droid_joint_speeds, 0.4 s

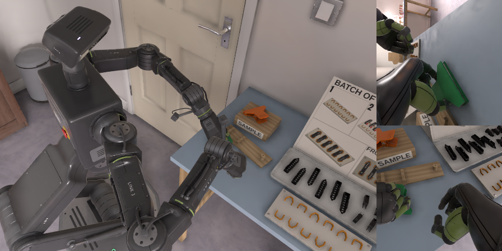R joints 85 109 -76 131 88 -67 71, 332 -388 62, 4 48 -88, 79 -55 -27, 3, tips 17 34 107, 18 61 108, 6 43 74, -10 40 66, -21 39 59. L joints 85 -11 -89 81 67 -45 -27, 408 -290 18, 54 -21 -82, 40 92 2, 29, tips 18 -17 124, 14 -76 125, 7 -45 63, -10 -44 55, -22 -42 51. Torso joints 252. Base. Camera -155 -774 892, 43 53 -73, 81 -59 5

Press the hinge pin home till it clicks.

[0.00, 0.00, 0.00, 0.00, 0.00, 0.00, 0.00, 0.96, 0.000, 0.000, 0.000, 0.000, 0.000, 0.000, 0.000, 0.000, 0.000, 0.000, 0.000, 0.000, 0.000, 0.000, 0.000, 0.00, 0.00, 0.00, 0.00, 0.00, 0.00, 0.00, 0.89, -0.001, -0.011, -0.004, 0.003, 0.014, -0.006, 0.000, 0.000, 0.000, 0.000, 0.000, 0.000, 0.000, 0.000, 0.000, 0.000, 0.000, 0.000, 0.000]
